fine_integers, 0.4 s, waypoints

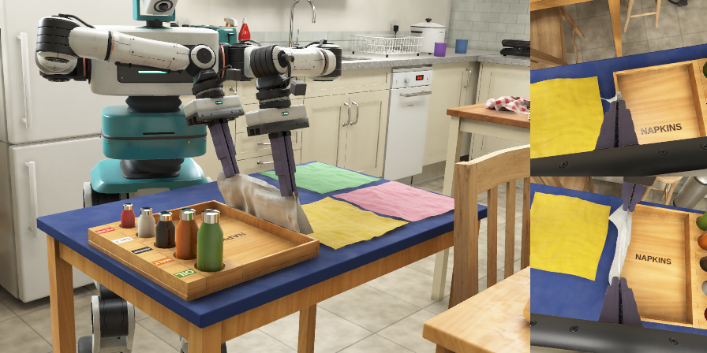R 456 116 117, 40 20 -89, 45 -89 0, 2. L 615 195 117, 25 13 -96, 45 -89 0, 2. Base. Camera 1791 -220 480, -92 29 -26, 29 96 3
45624,11608,11730,-28760,-6795,-6856,216,61450,19503,11693,-29660,-6981,-4190,231,0,0,0

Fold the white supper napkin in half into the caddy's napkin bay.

47210,8371,9851,-28700,-7420,-6296,95,63084,16235,9716,-29640,-7724,-3414,0,-7,0,0
